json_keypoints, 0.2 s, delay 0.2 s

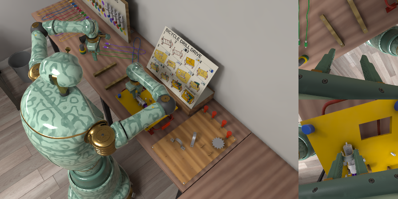R 428 -18 119, 0 0 -100, 99 -10 0, 25. L 405 302 226, 0 0 -100, -78 -63 0, 60. Base. Camera -129 -698 1349, 39 40 -83, 72 -70 0
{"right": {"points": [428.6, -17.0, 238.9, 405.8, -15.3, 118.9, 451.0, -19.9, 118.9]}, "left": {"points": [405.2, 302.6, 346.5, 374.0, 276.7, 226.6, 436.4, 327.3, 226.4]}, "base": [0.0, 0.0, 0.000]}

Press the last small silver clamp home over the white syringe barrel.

{"right": {"points": [428.3, -17.3, 228.0, 410.0, -16.0, 108.0, 446.2, -19.7, 108.0]}, "left": {"points": [405.2, 302.3, 346.5, 374.1, 276.5, 226.6, 436.5, 327.1, 226.4]}, "base": [0.1, 0.2, 0.000]}
